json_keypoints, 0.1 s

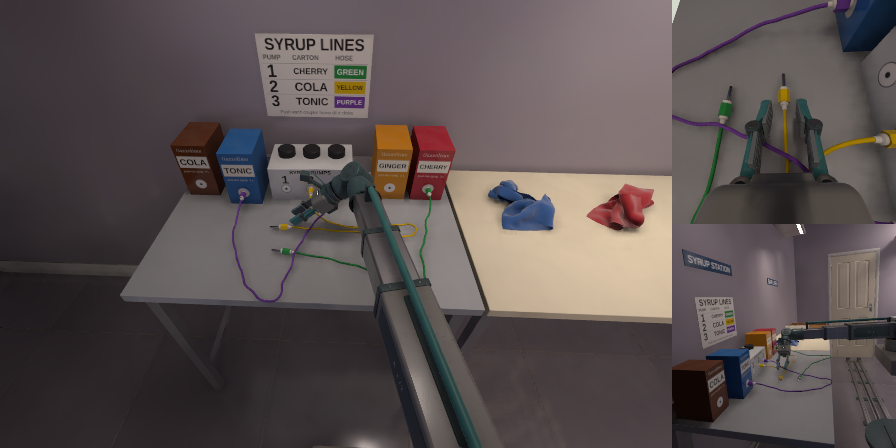R 728 318 879, -1 78 -63, 100 1 0, 30. Base. Head 2 44. Camera 37 173 1523, 72 3 -70, 4 -100 0
{"arm": {"points": [728.9, 225.4, 954.7, 702.5, 318.2, 879.0, 752.9, 318.7, 878.8]}, "base": [0.0, 0.0, 0.000], "head": [0.036, 0.773]}

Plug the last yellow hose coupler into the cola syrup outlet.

{"arm": {"points": [728.6, 252.9, 939.5, 701.6, 345.4, 863.7, 752.0, 346.3, 863.6]}, "base": [0.0, -0.1, 0.000], "head": [0.037, 0.773]}
